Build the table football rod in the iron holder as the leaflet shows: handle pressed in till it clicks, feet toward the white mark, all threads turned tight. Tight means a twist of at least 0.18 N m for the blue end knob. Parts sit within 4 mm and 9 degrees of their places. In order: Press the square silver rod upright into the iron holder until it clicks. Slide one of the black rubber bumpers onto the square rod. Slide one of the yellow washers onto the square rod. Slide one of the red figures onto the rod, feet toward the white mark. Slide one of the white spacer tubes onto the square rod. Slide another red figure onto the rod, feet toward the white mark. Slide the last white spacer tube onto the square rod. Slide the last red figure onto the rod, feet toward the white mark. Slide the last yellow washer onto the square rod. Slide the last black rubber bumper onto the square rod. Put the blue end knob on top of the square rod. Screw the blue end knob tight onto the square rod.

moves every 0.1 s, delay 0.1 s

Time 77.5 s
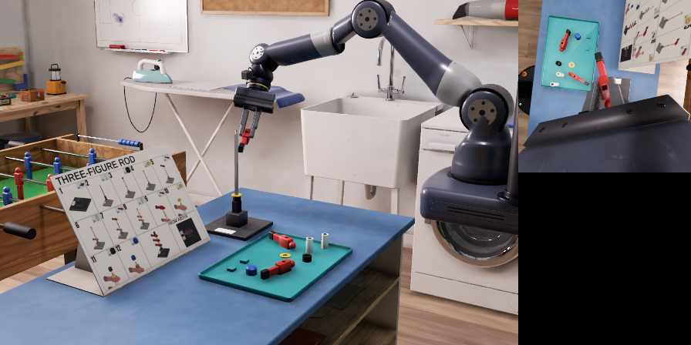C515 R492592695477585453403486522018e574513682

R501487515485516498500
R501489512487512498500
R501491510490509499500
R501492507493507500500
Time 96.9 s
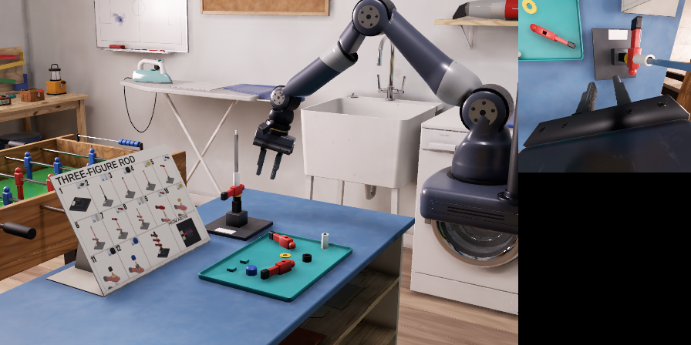C515 R506626707478597499404478518032e574511680

R506506491513470494500
R507507490512470493500
R506507490512470493500
R506507490512470493500
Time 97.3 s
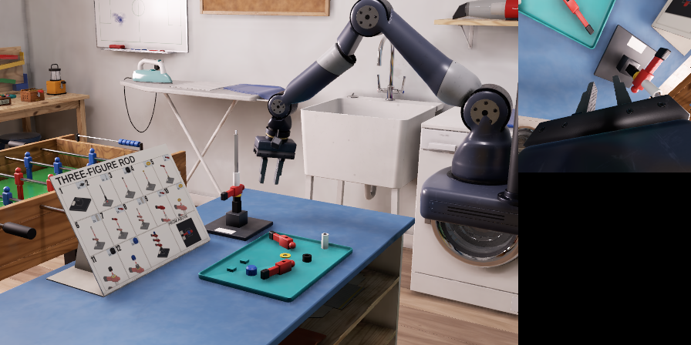C515 R508630703485598510405489469032e571511675

R506507490512469492500
R505506490511469492500
R505506490510469492500
R505506491510470492500
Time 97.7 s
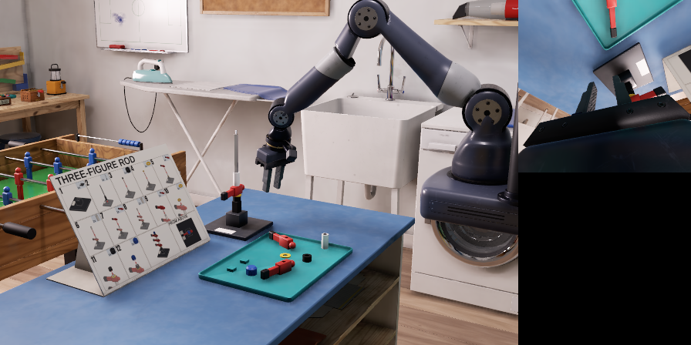C515 R510633698490597521430508429032e569512669

R505506491510470491500
R505506490510470490500
R505506490510470490500
R505507490509470490500
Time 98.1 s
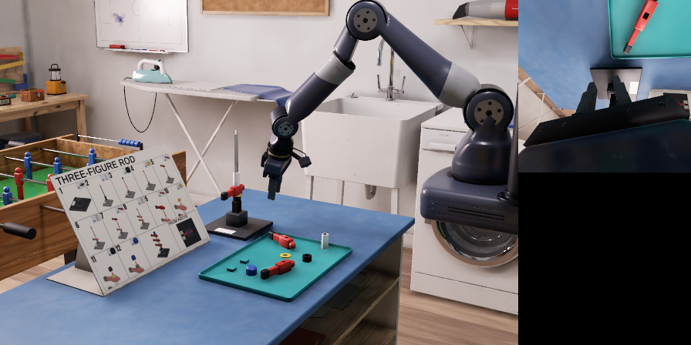C515 R512636694491595531471527408032e567513664

R505506491509470490500
R505506490509469490500
R504506490509470490500
R504507490509469489500
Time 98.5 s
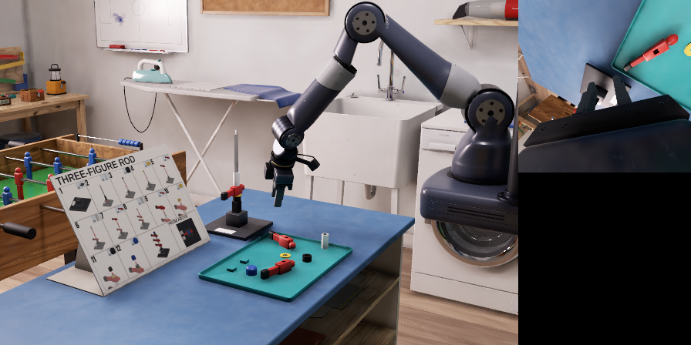C515 R513639690489592539520540411032e565514659

R504506490508470489500
R504506490508470489500
R504506490509470489500
R504506489508470489500
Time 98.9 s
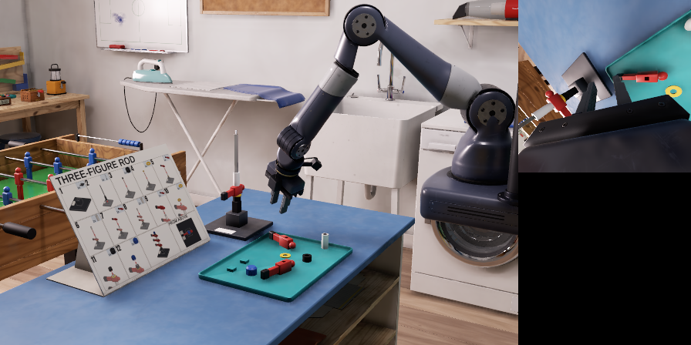C515 R514642686485588544564543436032e563516655

R505507489508470488500
R504507489509470488500
R504506490509470488500
R504506489508470488500
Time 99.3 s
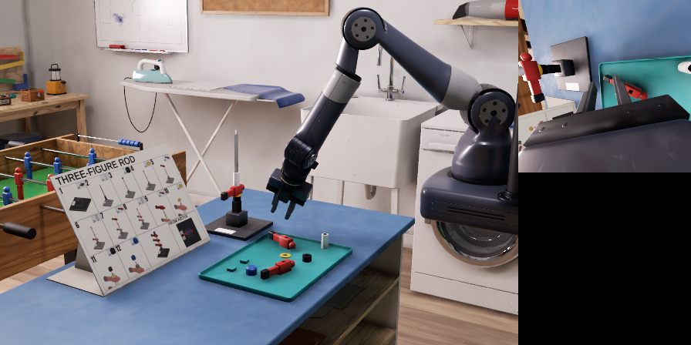C515 R516645681480586547591534478032e562518651

R504507489508470488500
R504507490508472489500
R504506490507474490500
R503504491506478492500
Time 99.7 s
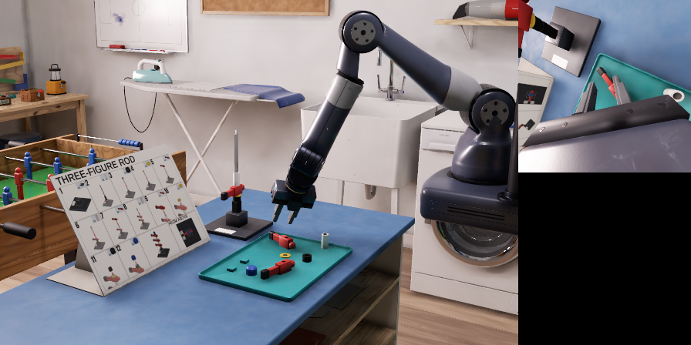C515 R517649676474584547596516523032e561519648

R502503493505482493500
R502503495503486495500
R502502497502490496500
R502501498502494498500
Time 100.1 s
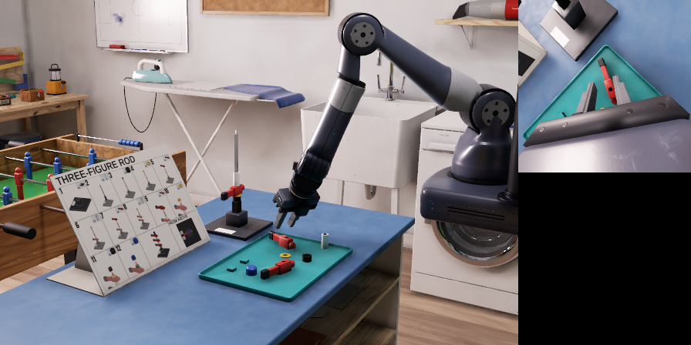C515 R518651673470584545586504551032e560520646

R502500498501496499500
hold
R501499501500499500500
hold
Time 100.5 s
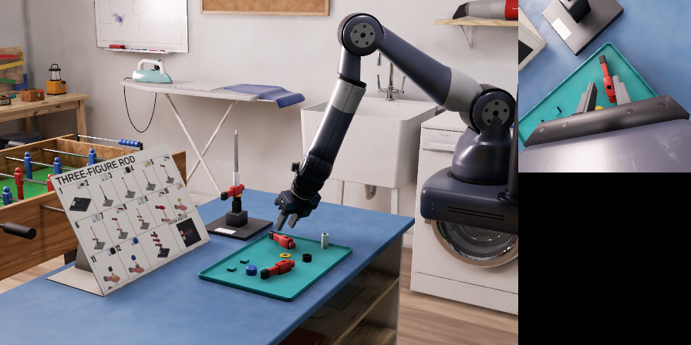C515 R518651672469584544582500557032e560520646

hold
hold
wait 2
R501506502500501500500
R501513503
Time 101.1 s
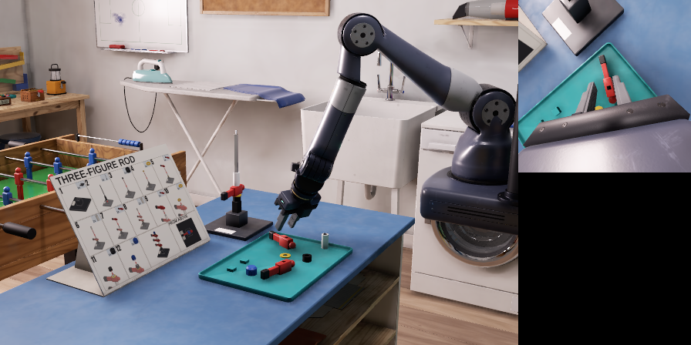C515 R518651672469584544582500557032e560520646

R501518503501501500500
R501518502
R501516501
R501512501
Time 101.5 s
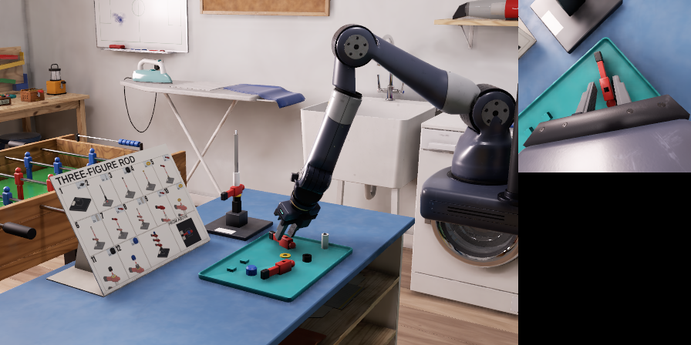C515 R518659673470584546583499556032e556527646

R502508501
R501505500
R501502500
hold
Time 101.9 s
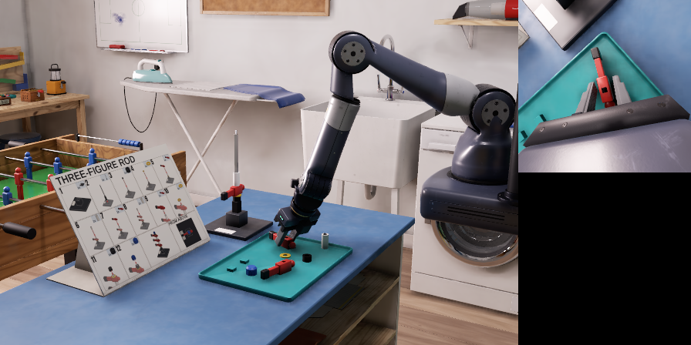C515 R518663673470584546583500556032e555531646

hold
R501499500500500500477
hold
hold
hold
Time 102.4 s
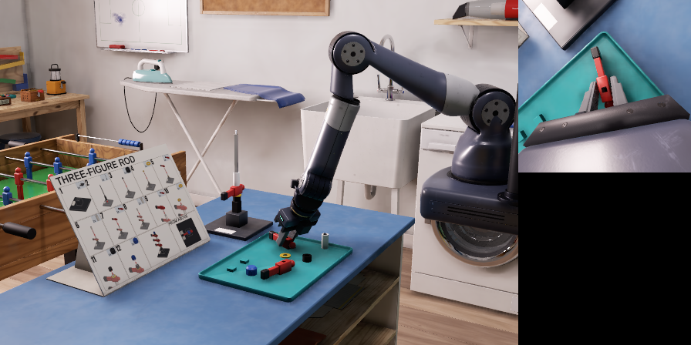C515 R518663673470584546583500556020e555531646

hold
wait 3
R501490501
R501480501499501501500
R500470503499507503500
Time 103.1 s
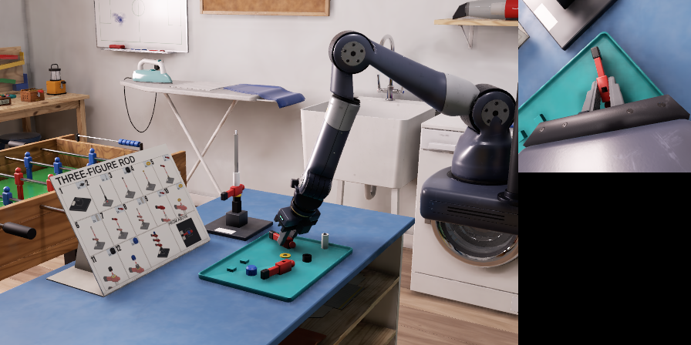C515 R518661673470584546583499556018e555530646

R499464505498514505500
R497465507497521509500
R497469509496526512500
R497475509496528512500
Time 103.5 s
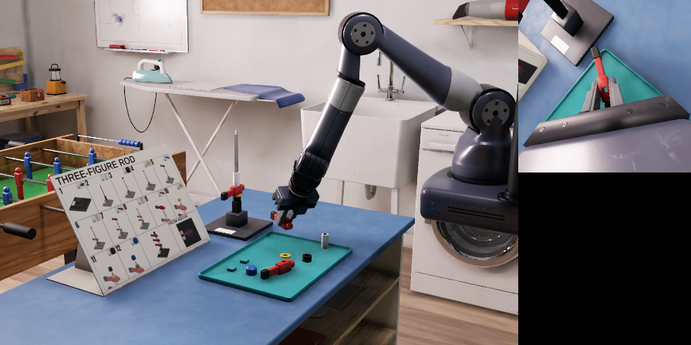C515 R517647675472583549592508538018e561519646

R497478509495530513500
R497481509495529513500
R497481509495529513500
R497483509495529513500
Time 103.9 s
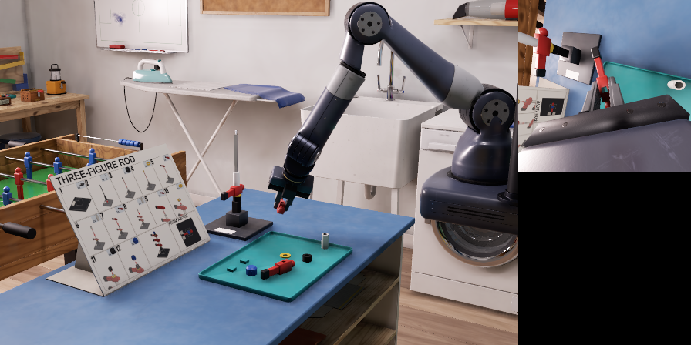C515 R515638679479581554596528495018e564514647

R497483509494529513500
R497483508494529512500
R498483508494529512500
R498484507494528512500
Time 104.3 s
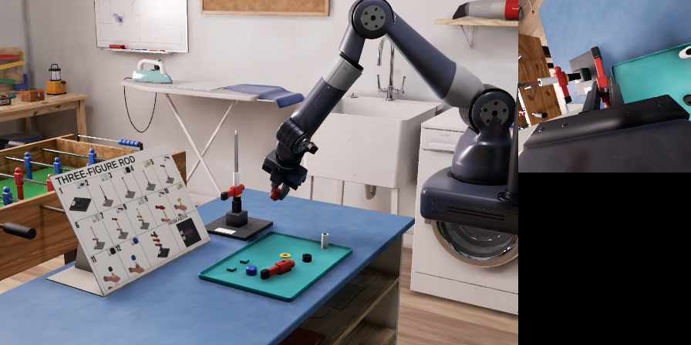C515 R514631682487583555577543453018e566511649

R497483508493529512500
R497484508493529512500
R497484507493530512500
R497484507492530511500
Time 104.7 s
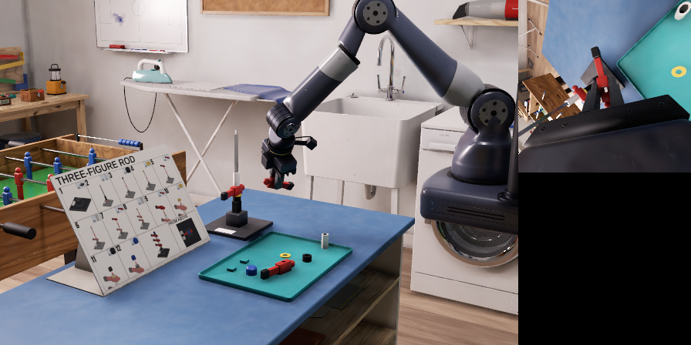C515 R512624685495586550541548422018e569508652

R497484508492529510500
R496485508492529510500
R496485507492529510500
R496485507491529510500
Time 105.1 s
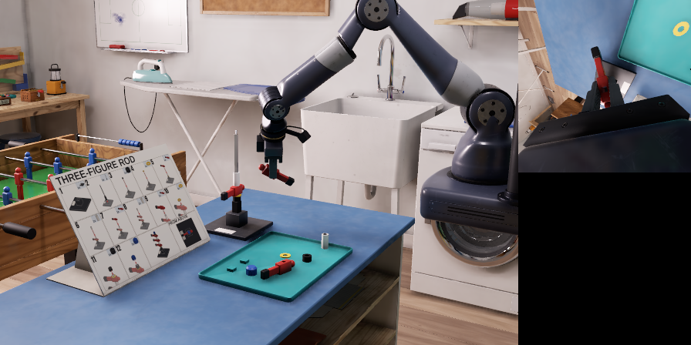C515 R510618688502591541494541409018e570506656

R496485508490529509500
R495485508490530508500
R494485508490529508500
R494486508489529507500
